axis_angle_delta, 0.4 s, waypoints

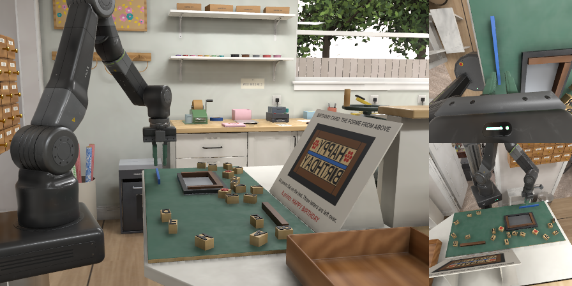R 439 222 74, 1 0 -100, 96 -29 1, 19. Camera -27 -1054 355, 46 87 -16, 88 -47 0

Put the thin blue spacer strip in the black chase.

position: -0.5 0.5 -0.4; rotation: 0.81 0.58 -0.06 0.4
